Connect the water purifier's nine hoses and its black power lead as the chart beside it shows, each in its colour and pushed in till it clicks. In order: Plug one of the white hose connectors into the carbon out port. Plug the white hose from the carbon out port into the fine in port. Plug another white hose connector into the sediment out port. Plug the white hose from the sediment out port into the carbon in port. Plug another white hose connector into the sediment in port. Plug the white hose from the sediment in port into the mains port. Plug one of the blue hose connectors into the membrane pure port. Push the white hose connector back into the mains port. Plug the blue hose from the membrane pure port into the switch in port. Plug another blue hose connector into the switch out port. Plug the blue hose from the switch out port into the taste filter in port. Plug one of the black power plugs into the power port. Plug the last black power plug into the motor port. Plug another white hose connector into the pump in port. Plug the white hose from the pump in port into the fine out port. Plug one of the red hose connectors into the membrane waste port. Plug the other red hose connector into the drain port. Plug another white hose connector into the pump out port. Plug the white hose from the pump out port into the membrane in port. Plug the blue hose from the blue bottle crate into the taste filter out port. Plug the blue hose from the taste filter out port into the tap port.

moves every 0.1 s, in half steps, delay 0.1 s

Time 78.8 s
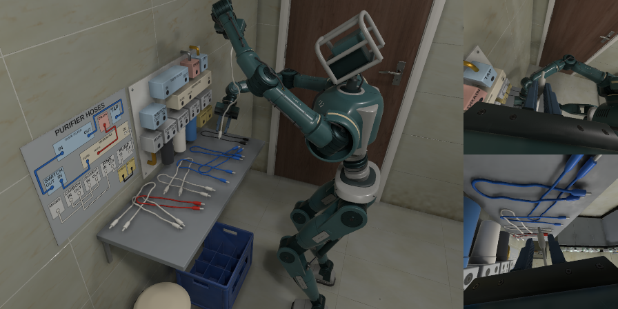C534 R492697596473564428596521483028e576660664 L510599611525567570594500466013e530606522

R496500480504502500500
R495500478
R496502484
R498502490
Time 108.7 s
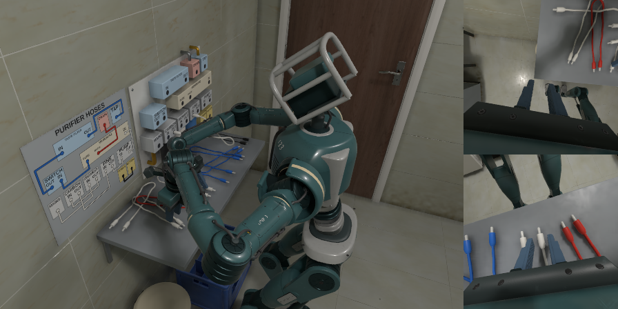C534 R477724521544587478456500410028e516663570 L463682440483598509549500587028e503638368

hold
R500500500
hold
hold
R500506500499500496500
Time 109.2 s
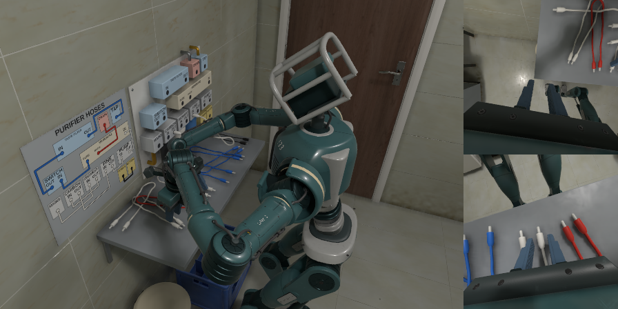C534 R477725521544587478456500410028e516664570 L463682440483598509549500587028e503638368

R501514502498500494500
R501518502
R501516502
R502510499
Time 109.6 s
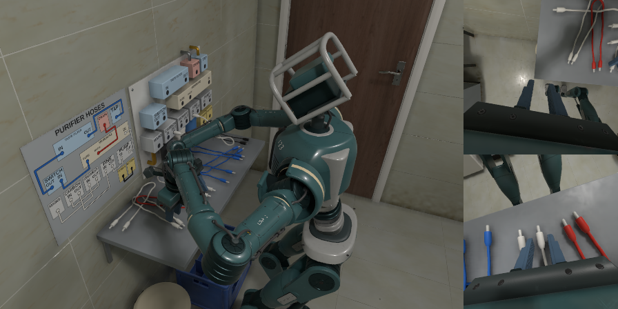C534 R477727521546586477456500410028e516665569 L463682440483598509549500587028e503638368

hold
hold
R498500501500500500472
hold
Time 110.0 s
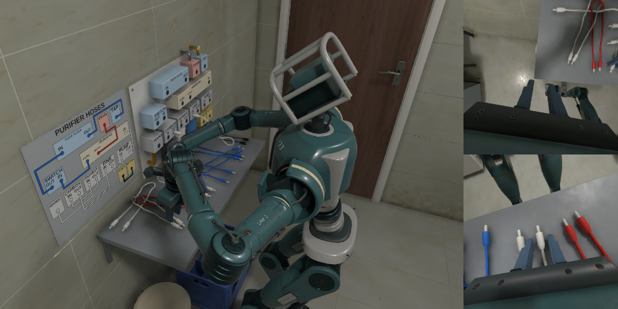C534 R477728521546586477456500410028e516666569 L463682440483598509549500587028e503638368

hold
hold
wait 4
R500498500
R500488500
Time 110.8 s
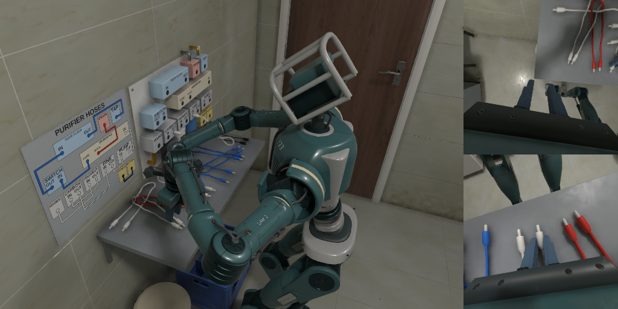C534 R477728521546586477456500410013e516666569 L463682440483598509549500587028e503638368

R500476500
R500466500
R500464500
R500476500
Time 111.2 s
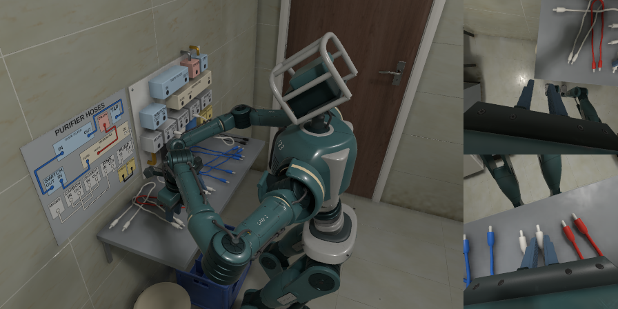C534 R477723521546586477456500410013e516663570 L463682440483598509549500587028e503638368

hold
hold
hold
hold
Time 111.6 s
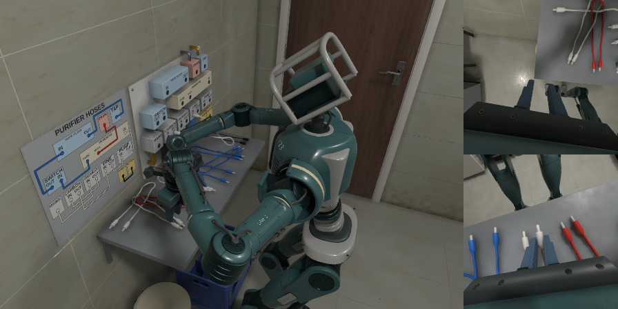C534 R477721521546586477456500410013e516663570 L463682440483598509549500587028e503638368

hold
R512492491499506498500
R523482482499512498500e509486522
R533474474499516498500
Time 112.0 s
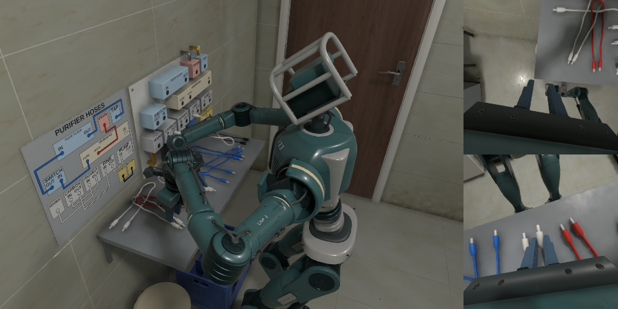C534 R478720520546585475453500412013e516663571 L463682440483598509549500587028e503638368

R535466469499520496500
R533456463498526494500
R528448461498528494500
R519444462496530495500
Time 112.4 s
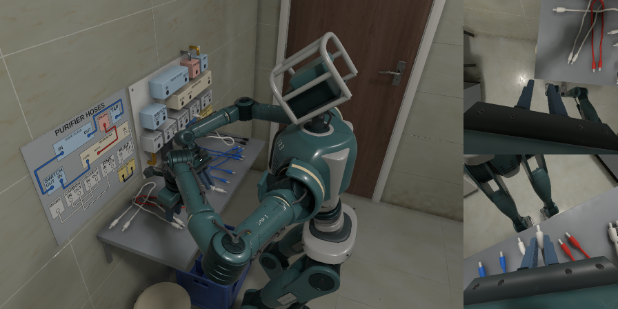C534 R486710511543584466437500422013e520659578 L463682440483598509549500587028e503638368

R509440464496532495500
R500436468496534495500e509470516
R493434471494532496500
R486434471494532496500 L497502503499494496500
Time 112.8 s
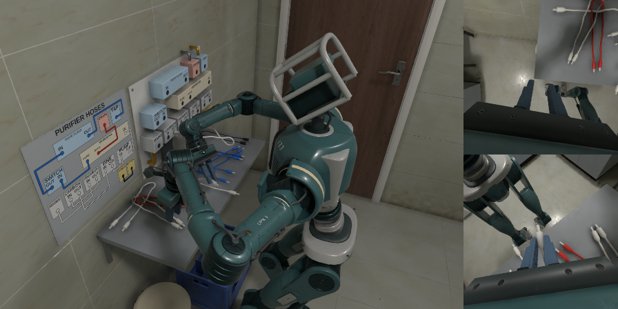C534 R487698505537581455422500437013e521655581 L463682440483598509549500587028e503639368

R480432471495534498500 L496504510497490493500
R475432475495534498500 L493508516494484490500
R471430477495534498500e503466501 L491510516492480486500
R468430478495534498500e501460497 L491512521493476481500
